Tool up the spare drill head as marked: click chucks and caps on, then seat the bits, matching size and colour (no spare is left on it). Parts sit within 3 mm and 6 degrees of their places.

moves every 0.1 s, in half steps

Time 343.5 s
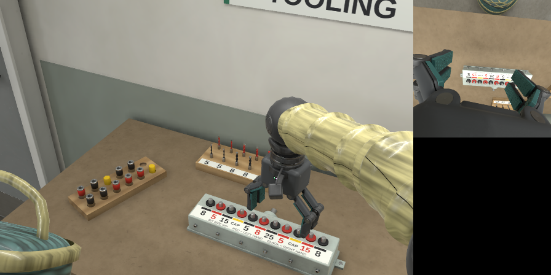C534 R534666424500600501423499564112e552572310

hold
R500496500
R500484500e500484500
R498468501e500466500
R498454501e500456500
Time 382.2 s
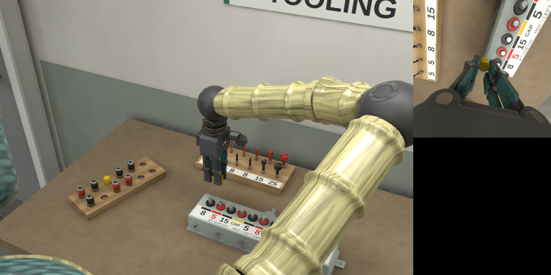C534 R504701501500600501453501412018e578603414

R592490430e582520412
R592490430e578526409
R590490430e575534406
R590490430
R590490430
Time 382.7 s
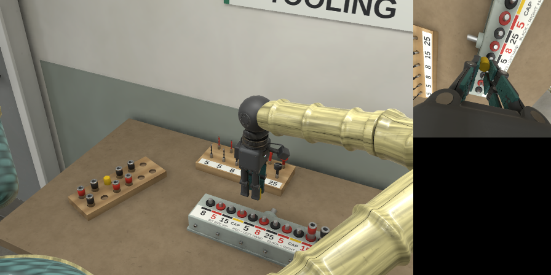C534 R528698482500600501453501412018e599611389

R590488430
R588490431e561580399
R577500440e551588412
R561512454497500499500
R536522473
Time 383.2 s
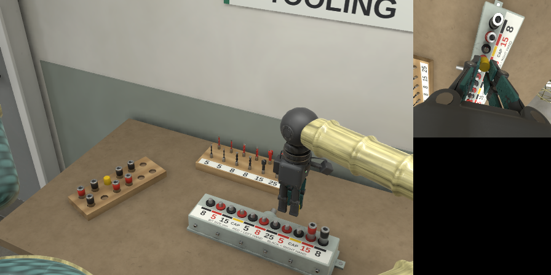C534 R549697466499600501453500412018e614631364

R515526489
R501516497
R497506499
hold
hold
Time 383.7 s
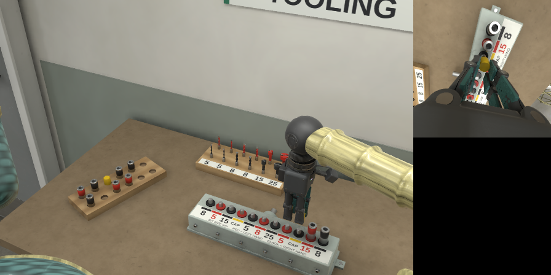C534 R551701464500600500453500412018e615634363

hold
hold
hold
hold
hold
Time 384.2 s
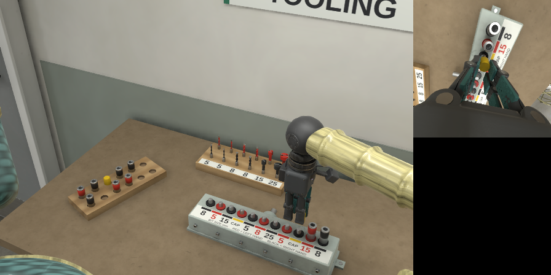C534 R552701464500600500453500412018e615634362

R498508501
R498518501
R497526499
R497530499
R499530498
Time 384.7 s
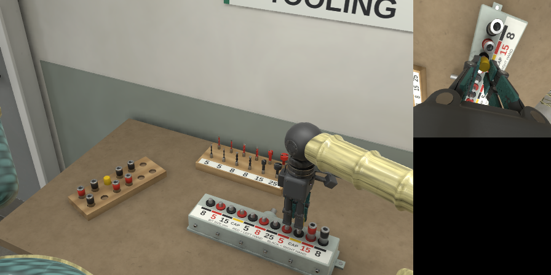C534 R551706465500600500453500412018e615635363

R500524500
R499520498
R497520499
R497520499
R497522499
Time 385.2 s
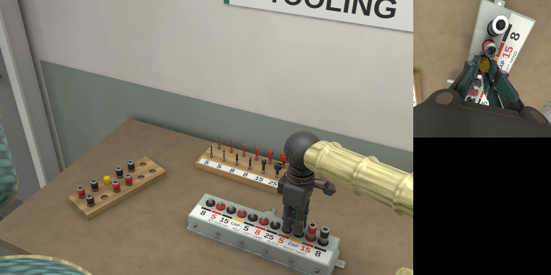C534 R552711464500600500453500412018e615635364

R497530499
R497538499
R499542498
R499538498
hold
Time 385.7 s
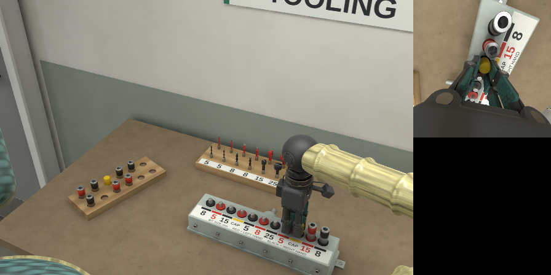C534 R551714465501600500453501412019e614634365

R499534498
hold
hold
R499514498
R499498498
R499494498
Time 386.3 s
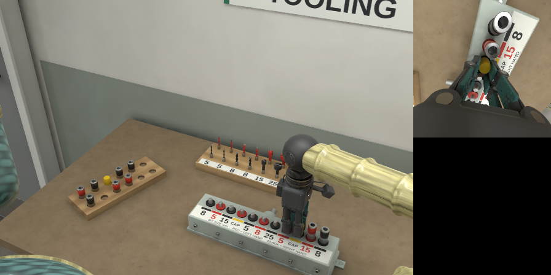C534 R551714465501600500453500412018e614635365

hold
hold
hold
hold
R499494498500500500510
hold
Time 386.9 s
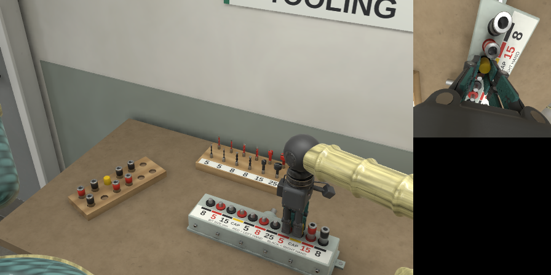C534 R551713465500600500453500412023e615635364

hold
hold
R498498501
R496488502
R491478504
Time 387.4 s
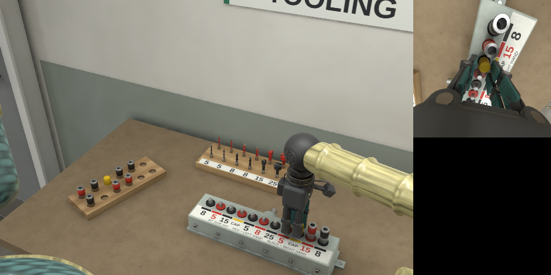C534 R551712465500600500453500412029e614635364

R471472515500502500500
R448472527500504500500e476446550
R424482540500506500500e461428576
R408492549500506500500e447422593
R401496552500506500500e438426599
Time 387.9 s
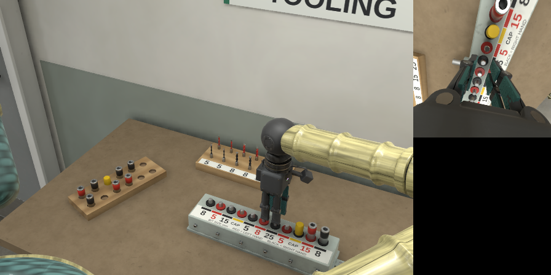C534 R536707473500600500450500414029e606619380

R401498552500506500500e434438599
R401498554501506502500e431446593
R401498554503506501500e429456588
R401498552503506501500e426464585
R399496553501506502500e423470584
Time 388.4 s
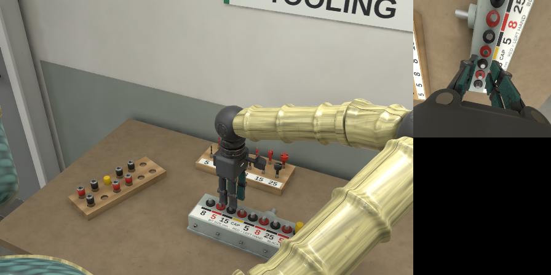C534 R509706487500600500445500417029e586605406

R401498554501506502500e421476580
R401498554501508502500e420482576
R401498554502508499500e416486572
R403498553502506499500e416490567
R401496554503506501500e414494564
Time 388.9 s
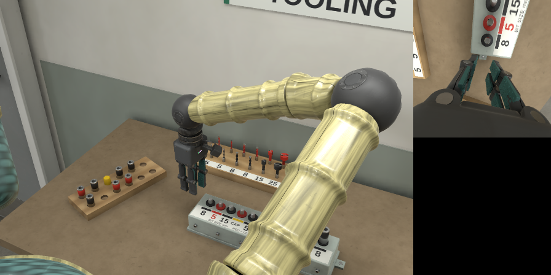C534 R483706501501600499440500420029e563600426

R401496554501506502500e413498562
R401498554501506502500e412502558
R401498554503506501500e410504554
R403498553503506501500e410508550
R401498554503506501500e408514549
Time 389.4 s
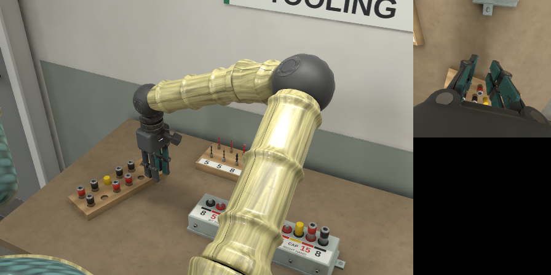C534 R456705516500600499436500424029e539601442

R403498553502506499500e406516545
R405500552502506499500e408520540
R421514543501506502500
R442532532501504502500
R469534520
